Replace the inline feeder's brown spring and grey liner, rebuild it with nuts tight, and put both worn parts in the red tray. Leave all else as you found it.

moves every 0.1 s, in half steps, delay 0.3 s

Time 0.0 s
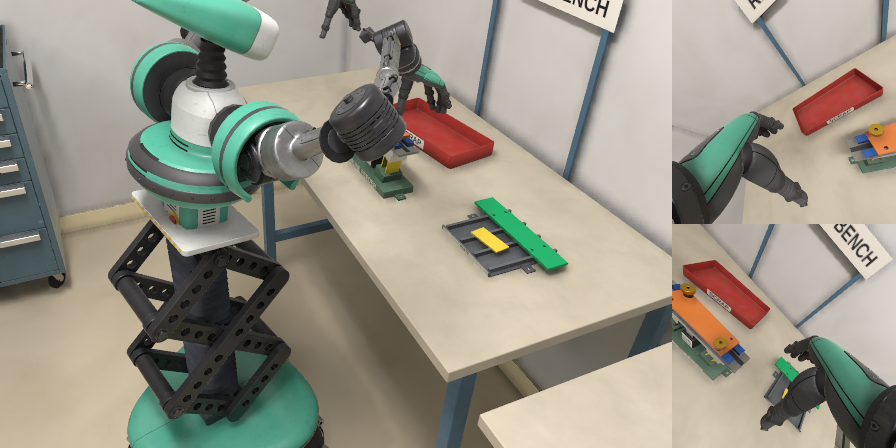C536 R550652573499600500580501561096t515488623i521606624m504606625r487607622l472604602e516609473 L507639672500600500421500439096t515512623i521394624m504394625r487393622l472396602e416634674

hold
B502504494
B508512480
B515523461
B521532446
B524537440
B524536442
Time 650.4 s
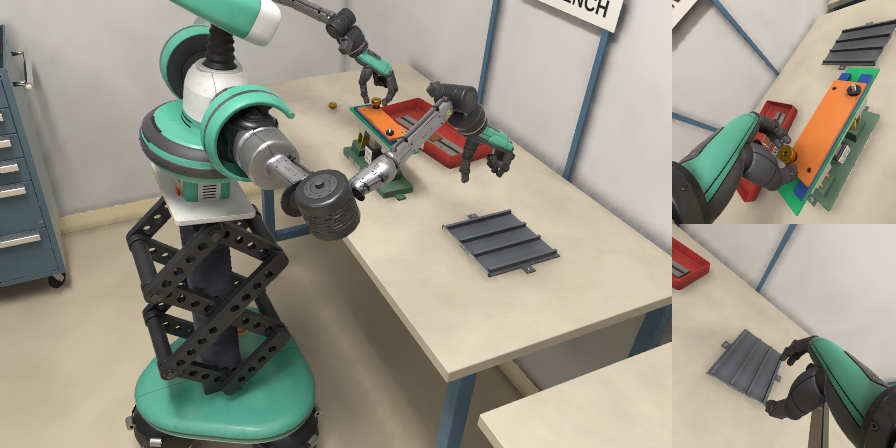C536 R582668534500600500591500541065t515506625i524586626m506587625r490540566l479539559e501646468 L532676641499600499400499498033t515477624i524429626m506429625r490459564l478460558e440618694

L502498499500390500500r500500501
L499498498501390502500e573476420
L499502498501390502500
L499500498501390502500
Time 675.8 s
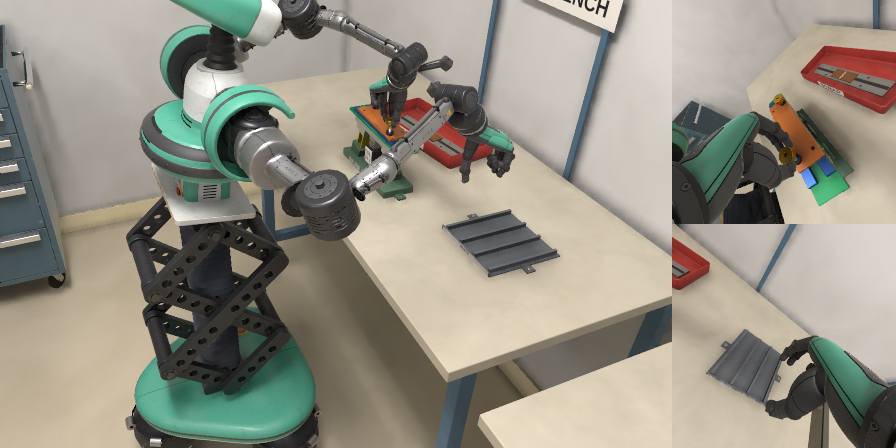C536 R582668534500600500591500541065t515506625i524586626m506587625r490540566l479539559e501646468 L540672604500600500532500405020t515472624i524437626m507436625r490457556l478458551e482616632

L499508503
L498506501
L500506500
L500508500e506512504
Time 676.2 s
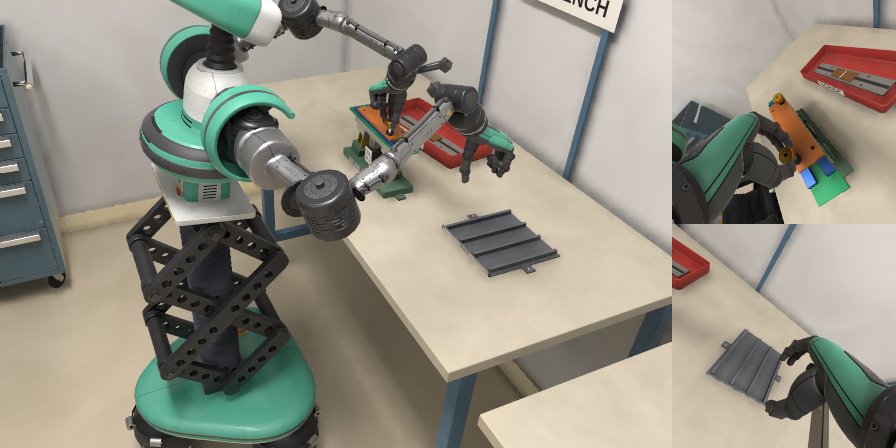C536 R582668534500600500591500541065t515506625i524586626m506587625r490540566l479539559e501646468 L539673604500600500532500405020t515472624i524437626m507436625r490457556l478458551e482616632

L500498500e500500500
hold
hold
hold
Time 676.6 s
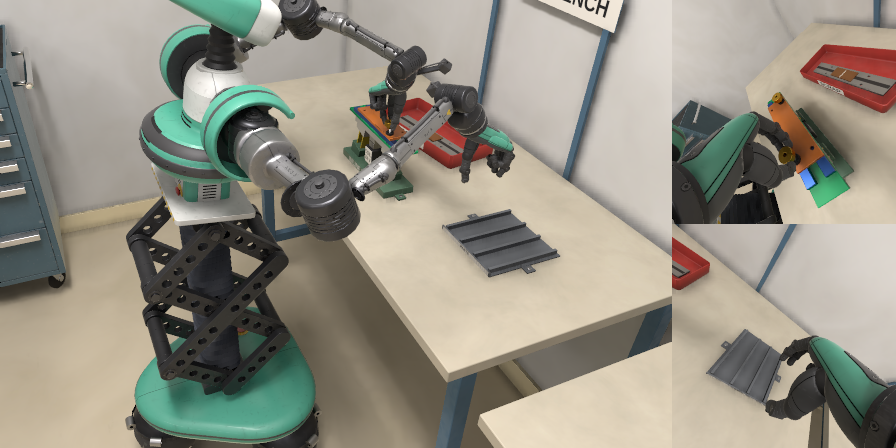C536 R582668534500600500591500541065t515506625i524586626m506587625r490540566l479539559e501646468 L539674604501600500532500405020t514472624i524438626m507436625r490457556l478458551e483617633

hold
hold
L500496500
L497492499501500502500
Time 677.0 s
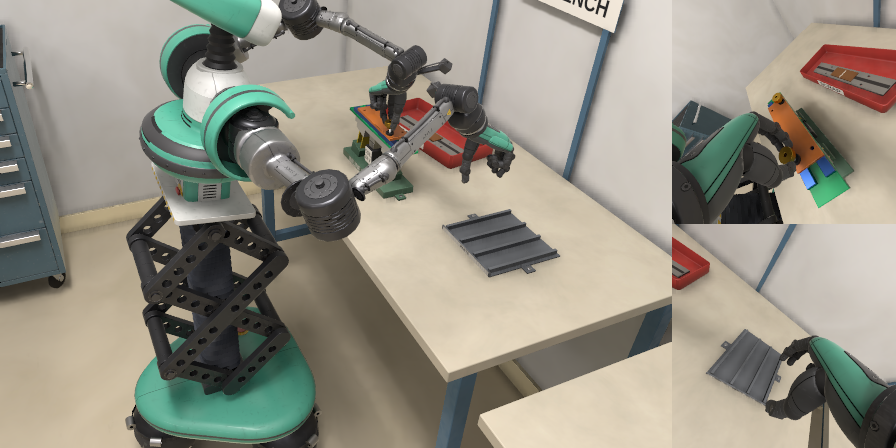C536 R582668534500600500591500541065t515506625i524586626m506587625r490540566l479539559e501646468 L539673604500600500532500405020t514472624i524437626m507436625r490457556l478458551e483616633

L497490499
hold
L500496500t502488496i499506498m499506498
hold
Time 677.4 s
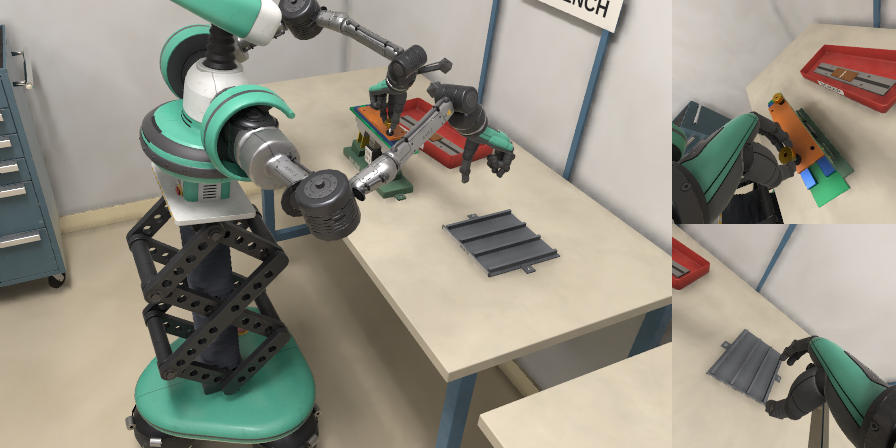C536 R582668534500600500591500541065t515506625i524586626m506587625r490540566l479539559e501646468 L539673604500600500532500405020t514472624i524437626m507436625r490457556l478458551e482616632

hold
hold
hold
L500500500t501492499i499504499m500504499
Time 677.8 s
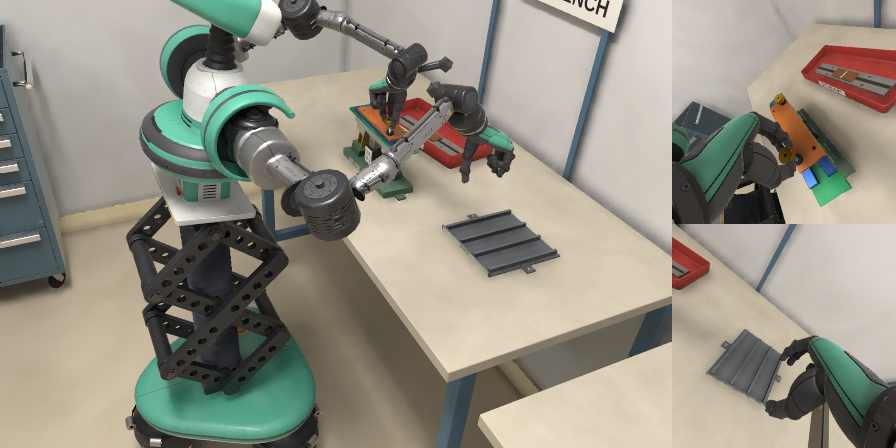C536 R582668534500600500591500541065t515506625i524586626m506587625r490540566l479539559e501646468 L539672604499600500532500405020t515472624i524438625m506436625r490457556l478458551e482616632

L503504501
L503506501499500498500
L500506500
L500506500
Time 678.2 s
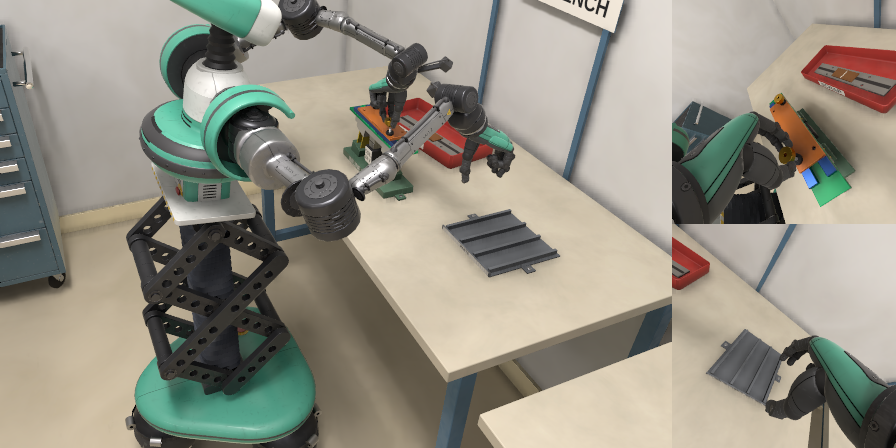C536 R582668534500600500591500541065t515506625i524586626m506587625r490540566l479539559e501646468 L539672604499600500532500405020t515472624i524437625m506436625r490457556l478458551e482616632

L500506500
L500506500
L498508501
L498510501i500505499e503512509
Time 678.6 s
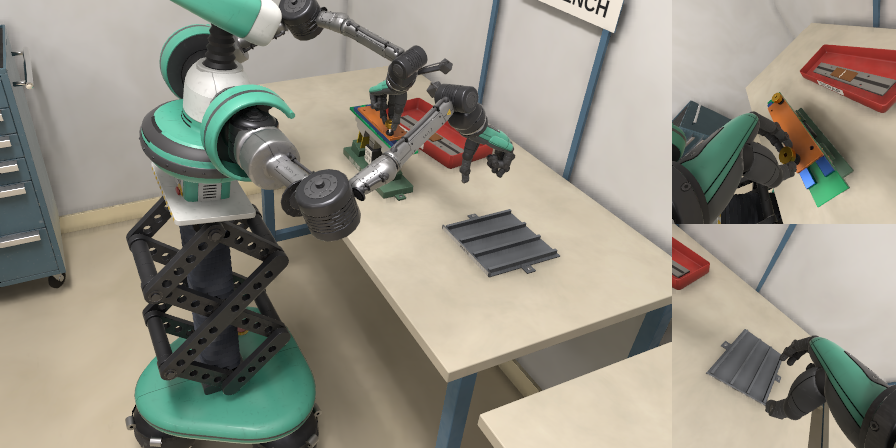C536 R582668534500600500591500541065t515506625i524586626m506587625r490540566l479539559e501646468 L540674604500600500532500405021t515472624i524437626m506436625r490457556l478458551e483617632

L500508500t500490497i499506498
L500498500t500489497
Lt500487496m500504498
hold
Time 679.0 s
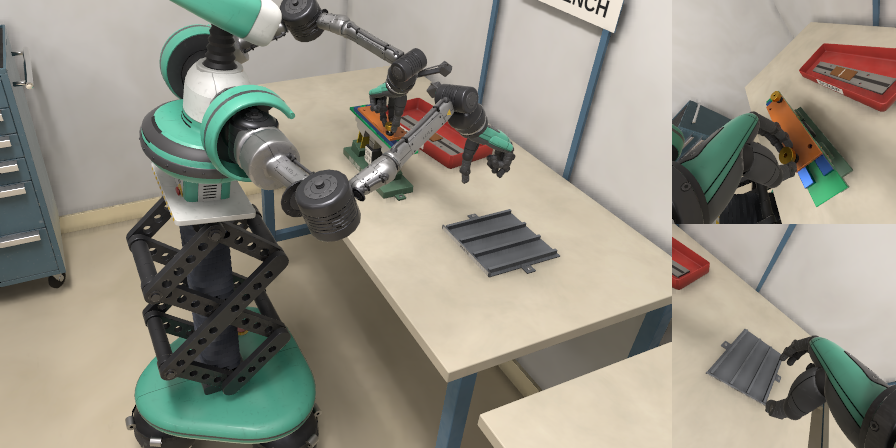C536 R582668534500600500591500541065t515506625i524586626m506587625r490540566l479539559e501646468 L540675604500600500532500405020t515473624i524438625m506437625r490457556l478458551e483618633

L498500501m500505498
Lt500488497
hold
Li499506499
L499498503500504500500i499506498
L499498503498508501500t500491498i499504499m500503499
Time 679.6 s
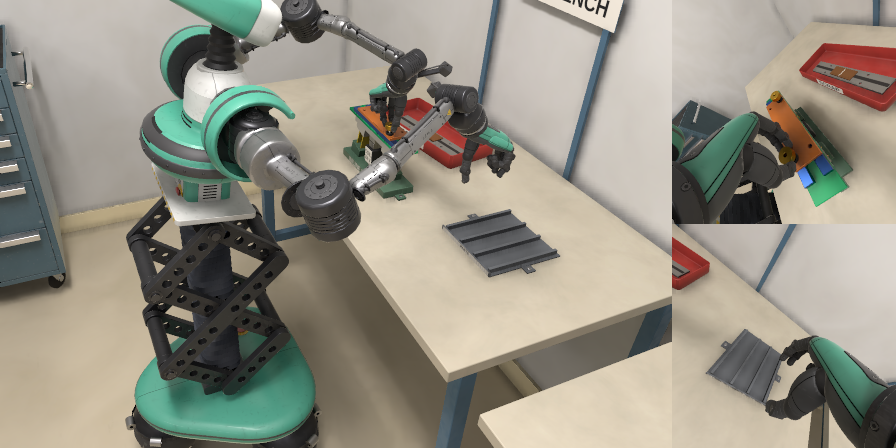C536 R582668534500600500591500541065t515506625i524586626m506587625r490540566l479539559e501646468 L540675604500600500532500405020t515472624i524438625m506436625r490457556l478458551e483619633

L498500501498518501500t500490497i499505498e501500515
L498500501500530500500t500488497m500504499e500502523
L498500501500554500500t500489497i499505499e500510547
L499498503500582500500t499490498m500503499e495508568
L501498502500600500500t499489497m500504499
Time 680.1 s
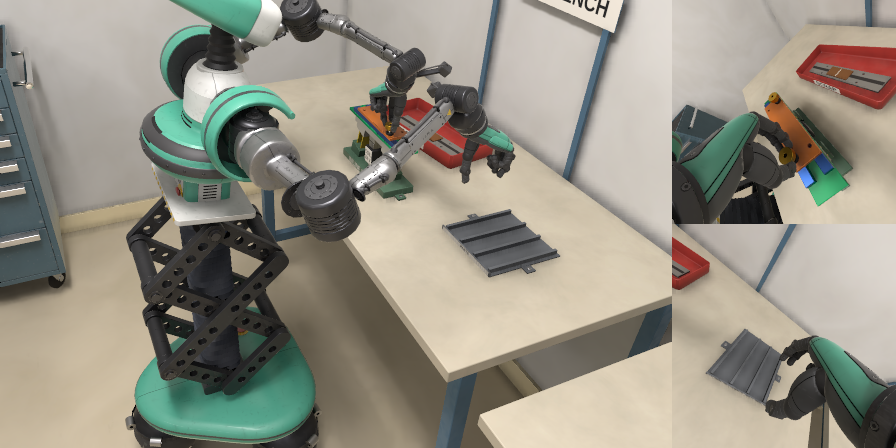C536 R582668534500600500591500541065t515506625i524586626m506587625r490540566l479539559e501646468 L540675604500600499526499403020t515473624i524438625m506437625r490457556l478458551e483618635

L499500503500604500500t499487496i499506498e470476575
L498500501500606500500t500486496
L498500501500606500500
L499500503500606500500
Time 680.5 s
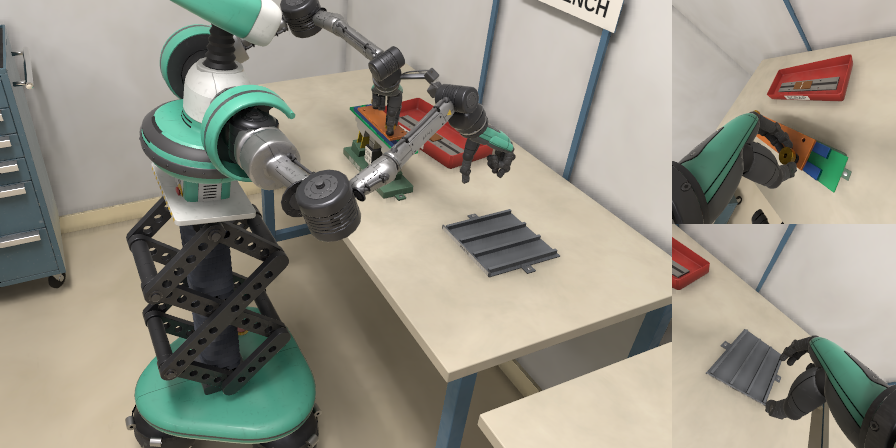C536 R582668534500600500591500541065t515506625i524586626m506587625r490540566l479539559e501646468 L540675604500600499474499403020t515473624i524438626m506437625r490457556l478458551e482619646

L499500503500606500500
L499500503500606500500
L499500503500606500500e460538577
L501500502498608501500
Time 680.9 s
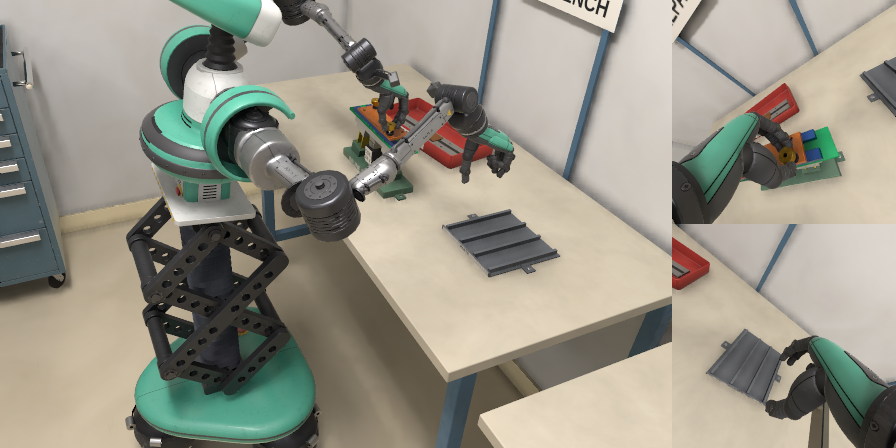C536 R582668534500600500591500541065t515506625i524586626m506587625r490540566l479539559e501646468 L540675603499600500415499447020t515472624i524438625m506437625r490457556l478458551e475618663

L499498503498608501500t498488497i499507498m500505498
L500498504498606501500
L501500504498606501500
L501498502498606501500
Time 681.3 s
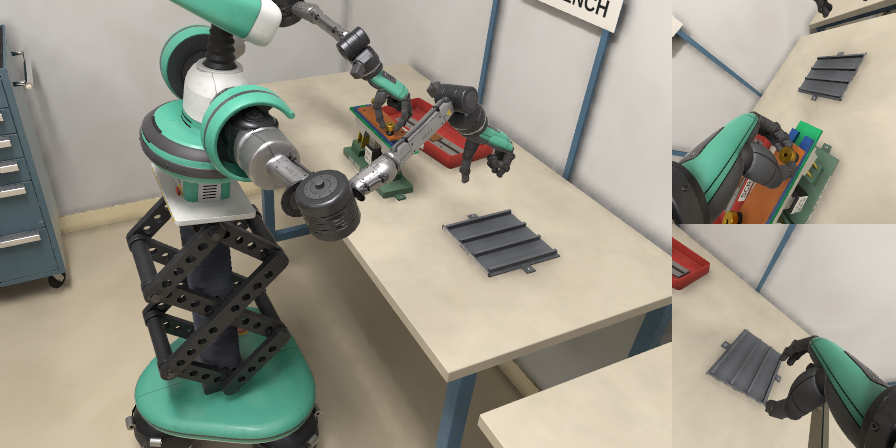C536 R582668534500600500591500541065t515506625i524586626m506587625r490540566l479539559e501646468 L539675603499600501402499519020t516472624i524438625m506436625r490457556l478458551e467625678

L501498502498606501500e533550475
L501498502498608501500
L501498502498608501500
L501498502498608501500e555508424
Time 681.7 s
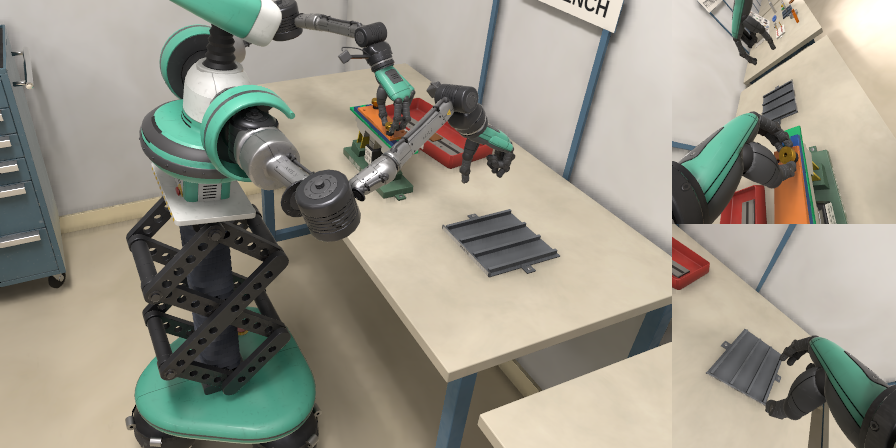C536 R582668534500600500591500541065t515506625i524586626m506587625r490540566l479539559e501646468 L539675604500600501441499581020t515472624i524437626m506436625r490457556l478458551e468638682

L500498500500606500500
L500498500500592500500e545486415
L500498500501572502500
L500498500501544502500
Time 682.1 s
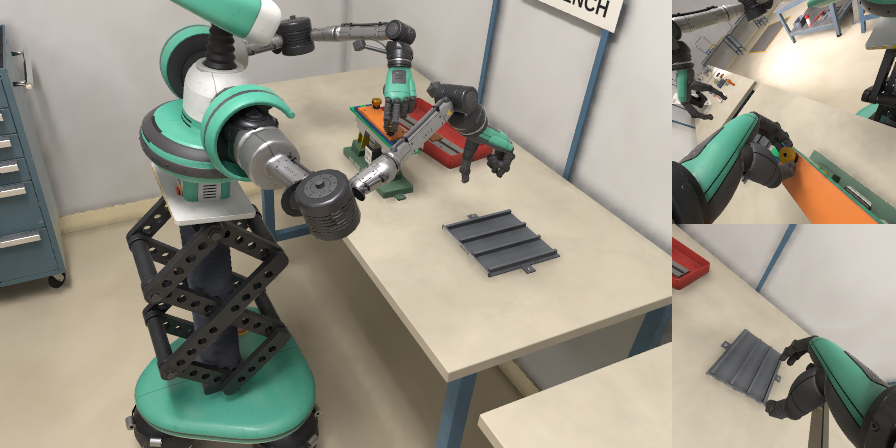C536 R582668534500600500591500541065t515506625i524586626m506587625r490540566l479539559e501646468 L539675604501600500512499599020t515471624i524437626m506436625r490457556l478458551e478644671

hold
L500498500500504500500
hold
hold
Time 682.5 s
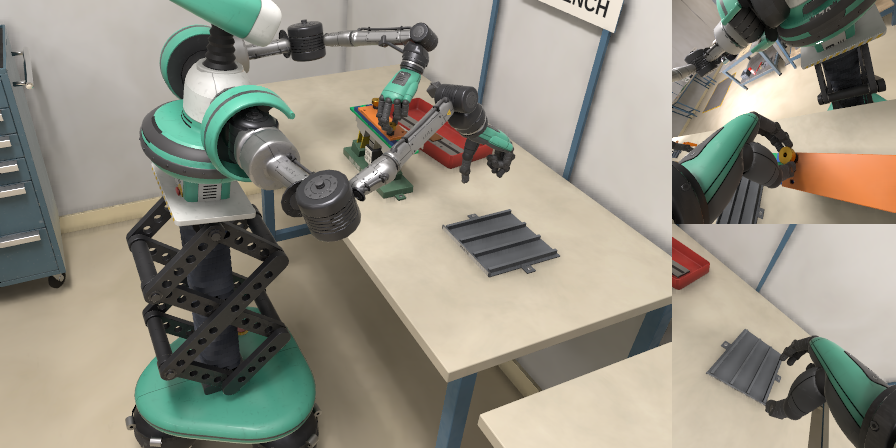C536 R582668534500600500591500541065t515506625i524586626m506587625r490540566l479539559e501646468 L539675604500600500560500580020t515472624i524438625m506436625r490457556l478458551e485642657

L499498498500496500500t500495499i499503499m500503499
L499496498501488502500t500501500i500499500m500499500
L500496500501460502500
L500498500500424500500t500501500i500498500m500498500e467502574
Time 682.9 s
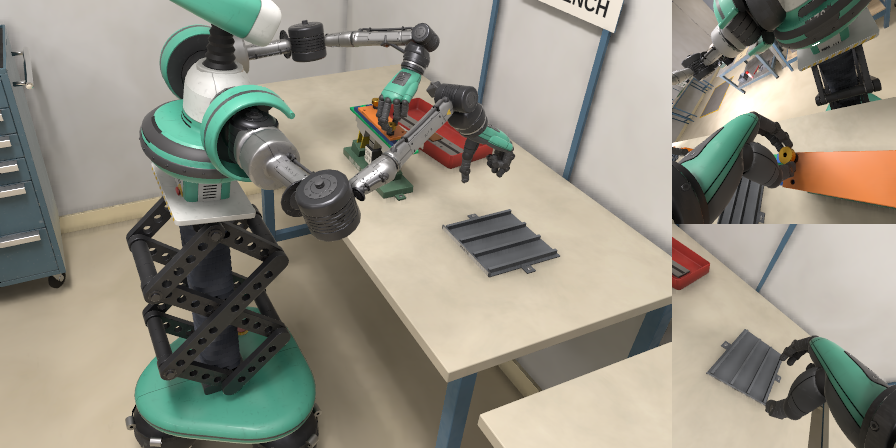C536 R582668534500600500591500541065t515506625i524586626m506587625r490540566l479539559e501646468 L539675604500600500561500579020t514472624i524438625m506436625r490457556l478458551e485642656

L498500501500400500500t500501500i500498500m500498500
L496500501500392500500t500503500i500497500m500496500
L498500501499392498500t500504500i500493500m500495500r500501502l501502502e440478580
L500500500499392498500t501503500i500495500r500502506l501502506
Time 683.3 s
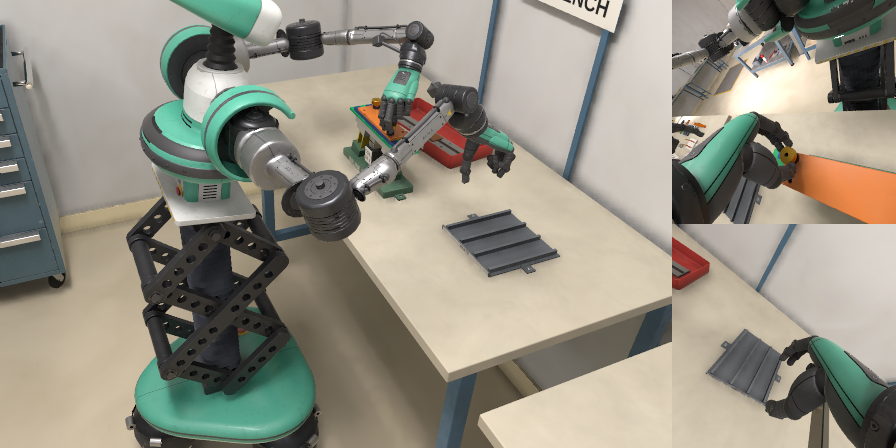C536 R582668534500600500591500541065t515506625i524586626m506587625r490540566l479539559e501646468 L540675604500600501537499593024t514474624i524436626m506435626r490457556l478458551e482643664

L499500498499392498500t501501500r500501505l500501504
L497500499497394499500r500501503l500501503e463434520
L497498499497396499500r500500502l500500502
L500498500500396500500r500500502
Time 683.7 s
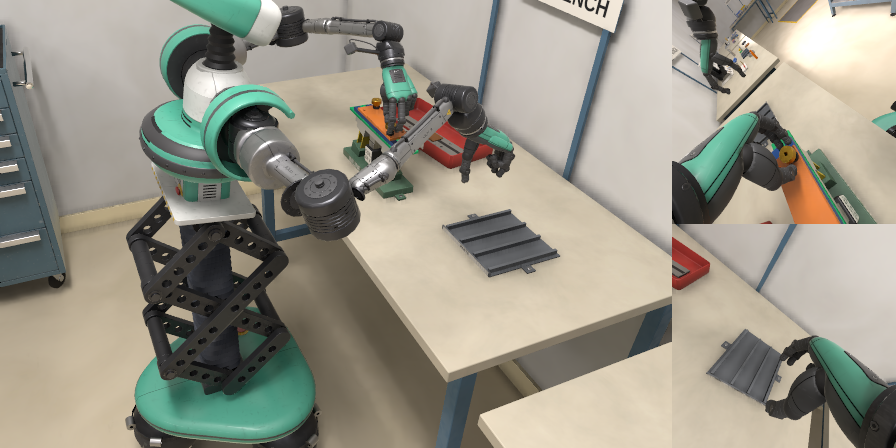C536 R582668534500600500591500541065t515506625i524586626m506587625r490540566l479539559e501646468 L539675604499600501462499593033t514477624i524430626m506430626r490459558l479460553e470638680

L500500500500394500500r500500502l501500502
L502500499500392500500r500500502
L502500499499390498500r500500502l500500502e529446429
L502498499502390499500r500500502
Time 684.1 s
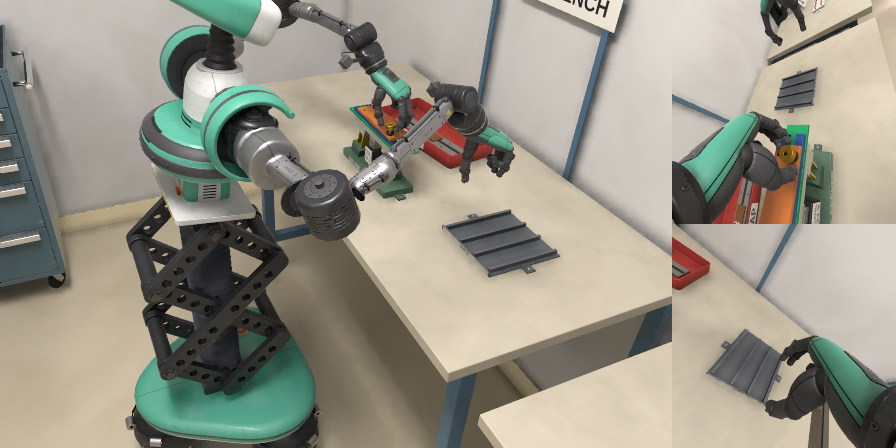C536 R582668534500600500591500541065t515506625i524586626m506587625r490540566l479539559e501646468 L539675604499600500410499543033t515477624i524429626m506429626r490459562l478461557e465625681

L500498500502390499500l500500501
L497500499501390502500r500501501e543480401
L497500499501390502500
L499498498501390502500e550534416
